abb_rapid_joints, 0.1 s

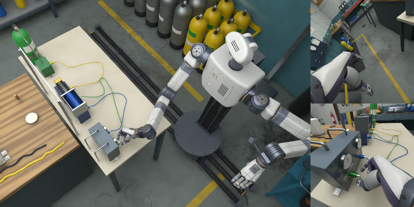R joints 39 1 -30 68 -30 -88 128, 719 -188 64, 64 0 -76, -1 -100 0, 16, tips 15 25 124, 15 68 125, 6 44 74, -10 40 66, -22 39 59. L joints 82 103 -61 128 87 -72 28, 400 420 318, 0 0 -100, -100 0 0, 96, tips 15 12 123, 21 -106 124, 4 -106 125, -13 -107 122, -28 -104 102. Torso joints 758. Base. Camera 965 287 1567, -35 -32 -88, -76 65 6
T_ROB_R: MoveAbsJ [39.3,1.5,-30.1,67.8,-30.5,-87.6,127.7], vmax, fine, tool0;
T_ROB_R: g_MoveTo 15.6;
T_ROB_R: Set_thumb [14.7,25.4,124.2];
T_ROB_R: Set_index [15.4,68.2,125.0];
T_ROB_R: Set_middle [6.5,43.7,73.9];
T_ROB_R: Set_ring [-9.8,40.2,65.8];
T_ROB_R: Set_little [-21.7,39.4,58.7];
T_ROB_L: MoveAbsJ [81.6,102.8,-61.3,128.1,87.3,-71.9,28.3], vmax, fine, tool0;
T_ROB_L: g_MoveTo 96.0;
T_ROB_L: Set_thumb [15.0,12.0,123.1];
T_ROB_L: Set_index [21.1,-105.7,124.2];
T_ROB_L: Set_middle [4.0,-106.2,125.3];
T_ROB_L: Set_ring [-12.5,-106.9,121.5];
T_ROB_L: Set_little [-28.1,-104.4,102.2];
Set_torso [758.1];
Set_base [0.0,0.0,0.0];

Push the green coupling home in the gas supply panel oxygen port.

T_ROB_R: MoveAbsJ [37.7,2.4,-29.6,76.8,-30.7,-93.6,123.6], vmax, fine, tool0;
T_ROB_R: g_MoveTo 15.9;
T_ROB_R: Set_thumb [14.9,25.1,124.2];
T_ROB_R: Set_index [15.2,68.6,124.8];
T_ROB_R: Set_middle [6.4,43.7,74.0];
T_ROB_R: Set_ring [-9.9,39.5,65.3];
T_ROB_L: MoveAbsJ [81.6,102.8,-61.3,128.1,87.4,-71.8,28.3], vmax, fine, tool0;
